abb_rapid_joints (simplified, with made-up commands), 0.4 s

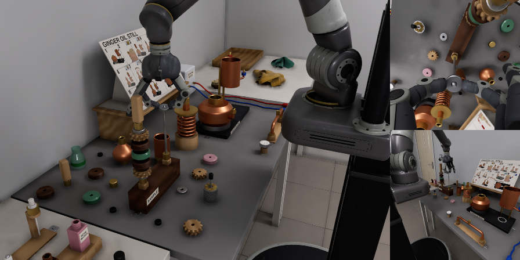R joints -40 20 -19 109 -13 61 -17, 519 187 1051, 2 -6 -100, 93 36 0, 25, tips 0 -27 158, 30 99 175, 0 22 160, -30 95 176. Torso joints 802. Base. Camera 17 1076 1477, 36 -82 -44, -91 -41 0
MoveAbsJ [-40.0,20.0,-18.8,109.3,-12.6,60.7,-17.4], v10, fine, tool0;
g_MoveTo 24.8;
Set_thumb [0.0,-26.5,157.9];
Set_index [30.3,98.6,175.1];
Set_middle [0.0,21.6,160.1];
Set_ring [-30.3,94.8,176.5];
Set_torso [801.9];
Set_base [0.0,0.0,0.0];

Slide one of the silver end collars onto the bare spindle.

MoveAbsJ [-27.8,21.6,-13.7,110.2,3.9,60.4,-35.4], v150, fine, tool0;
g_MoveTo 10.2;
Set_thumb [0.0,-22.1,156.5];
Set_index [30.3,98.2,175.3];
Set_middle [0.0,13.9,156.9];
Set_ring [-30.3,94.5,176.6];
